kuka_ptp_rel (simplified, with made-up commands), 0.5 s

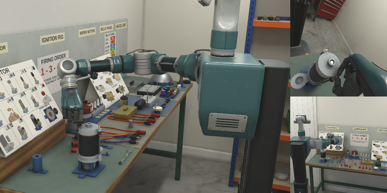R joints 82 42 -85 74 121 -87 -89, 546 -149 178, 0 -1 -100, -48 88 0, 0, tips 18 34 106, 20 55 108, 7 44 69, -9 40 61, -21 39 55. Torso joints 784. Base. Camera 158 1017 656, 11 -95 -28, -99 -13 4

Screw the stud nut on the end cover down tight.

PTP_REL {A1 2.94, A2 13.90, A3 -6.24, A4 22.98, A5 -19.17, A6 32.88, A7 58.46}
SET_middle({middle_x 0.0, middle_y 0.1, middle_z -5.2})
SET_ring({ring_x 0.0, ring_y 0.8, ring_z -3.7})
SET_little({little_x -0.9, little_y 1.1, little_z -2.8})
SET_torso({t1 -1.6})
